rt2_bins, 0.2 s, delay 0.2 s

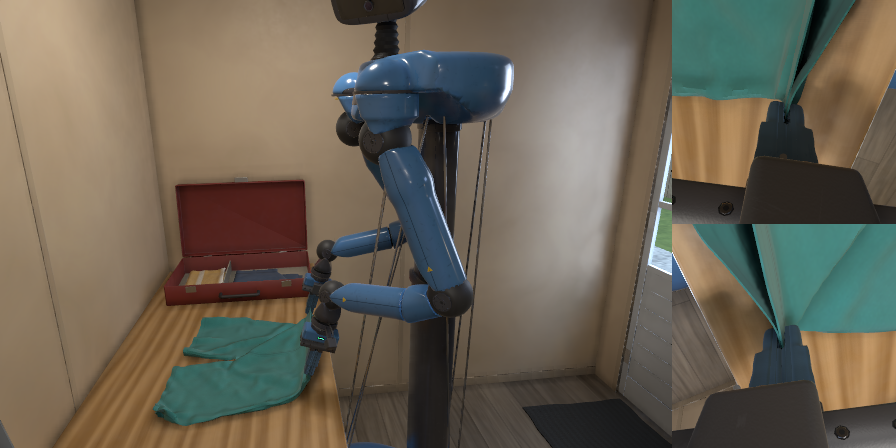R 240 -231 84, 31 0 -95, 95 -5 31, 4. L 260 119 85, 31 0 -95, -95 5 -31, 3. Base. Camera 297 1166 785, -11 -96 -27, -99 12 -2

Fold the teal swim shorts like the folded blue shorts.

0 118 129 115 128 134 128 241 118 128 114 129 134 128 254 128 128 128
